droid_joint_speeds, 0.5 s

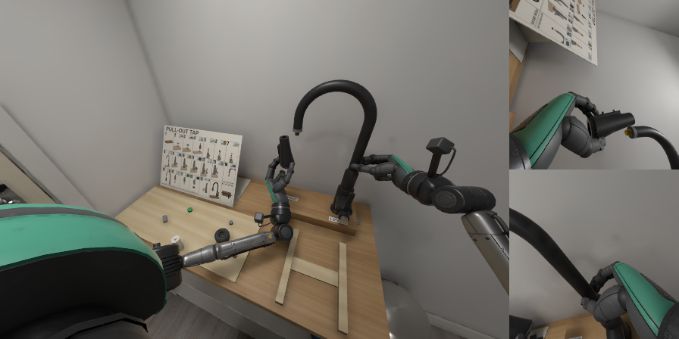R joints 43 19 -32 92 46 -43 65, 629 22 1032, 15 90 -40, 99 -16 2, 19, tips 25 31 123, 22 65 125, 8 64 124, -10 43 56, -22 42 51. L joints 24 29 -45 88 -92 -73 -120, 565 228 1017, 64 -18 75, -41 -90 13, 41, tips 15 -19 124, 23 -74 126, 6 -75 125, -10 -42 56, -22 -42 51. Torso joints 270. Base. Head 32 31. Camera 119 48 1340, 67 46 -59, 53 -84 -5

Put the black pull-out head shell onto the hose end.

[0.00, 0.00, 0.00, 0.00, 0.00, 0.00, 0.00, 0.96, 0.000, 0.000, 0.000, 0.000, 0.000, 0.000, 0.000, 0.000, 0.000, 0.000, 0.000, 0.000, 0.000, 0.000, 0.000, 0.12, -0.08, -0.04, -0.20, -0.05, 0.08, -0.26, 0.73, 0.000, 0.000, 0.000, 0.000, 0.000, 0.000, 0.000, 0.000, 0.000, 0.000, 0.000, 0.000, 0.000, 0.000, 0.000, 0.000, 0.000, 0.000, 0.000, 0.00, 0.00]
